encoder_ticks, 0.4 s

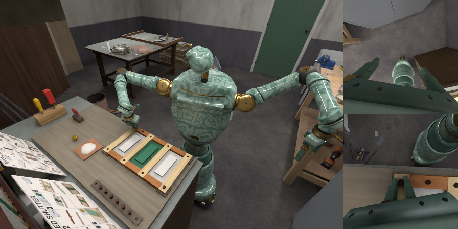R joints 53 100 -59 136 131 -108 -108, 236 -402 57, -32 0 -95, 0 100 0, 17. L joints 41 131 -39 113 149 -92 67, 282 537 218, 0 0 -100, 70 -71 0, 110. Torso joints 283. Base. Camera 978 119 827, -75 -26 -61, -34 94 1
2652,3189,1378,3599,3534,816,816,17,2512,3539,1603,3336,3747,1006,2808,110,283,0,0,2048

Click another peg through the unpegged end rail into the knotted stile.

2653,3192,1385,3600,3544,809,819,24,2512,3538,1602,3336,3746,1006,2808,110,283,0,0,2048
